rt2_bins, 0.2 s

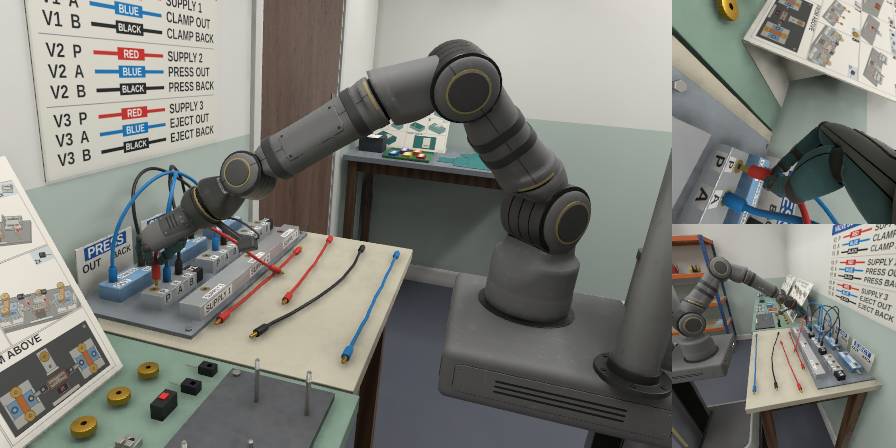R 630 184 89, 53 -41 -74, 58 81 -3, 0, tips 15 30 105, 14 45 106, 6 37 55. Base. Camera 173 791 402, 25 -92 -31, -96 -29 7

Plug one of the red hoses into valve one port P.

0 131 128 125 128 128 128 255 128 128 128 128 128 128 128 128 128 128 128 128
